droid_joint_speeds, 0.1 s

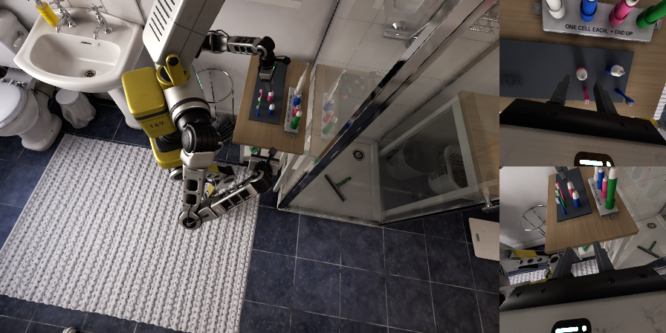R joints -31 31 38 139 -88 81 -47, 288 -247 136, 44 69 -58, 84 -54 0, 39. L joints 52 25 -50 105 -126 103 19, 461 85 110, 20 -15 -97, -63 -78 0, 43. Torso joints 381. Base. Camera 42 -573 973, 18 32 -93, 93 -37 5

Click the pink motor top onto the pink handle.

[0.00, 0.00, 0.01, 0.00, 0.01, 0.00, 0.01, 0.65, 0.04, -0.02, -0.04, -0.03, 0.01, 0.05, 0.00, 0.61, -0.003, 0.000, 0.000, 0.00]
